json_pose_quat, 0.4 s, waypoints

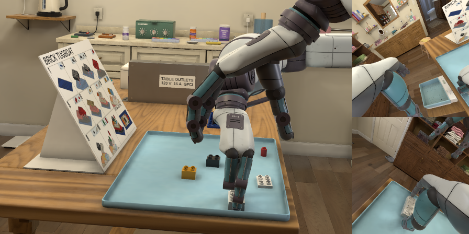R 612 334 29, 0 1 -100, -17 99 1, 47, tips 22 12 153, 22 104 154, 9 54 93. L 582 542 215, 0 0 -100, -94 -33 0, 119, tips 22 14 152, 30 -130 154, 6 -130 154. Base. Camera 458 1436 438, 24 -94 -23, -97 -26 4
{"right": {"position": [0.612, 0.334, 0.029], "rotation": [0.000, 0.085, -0.996, -0.007], "gripper": 0.047, "thumb": [0.022, 0.012, 0.153], "index": [0.022, 0.104, 0.154], "middle": [0.009, 0.054, 0.093]}, "left": {"position": [0.582, 0.542, 0.215], "rotation": [0.002, 0.815, -0.579, 0.000], "gripper": 0.119, "thumb": [0.022, 0.014, 0.152], "index": [0.030, -0.130, 0.154], "middle": [0.006, -0.130, 0.154]}, "base": [0.000, 0.000, 0.000]}

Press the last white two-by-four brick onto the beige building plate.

{"right": {"position": [0.612, 0.334, 0.027], "gripper": 0.040, "thumb": [0.022, 0.017, 0.153], "index": [0.022, 0.099, 0.154], "middle": [0.009, 0.055, 0.092]}}
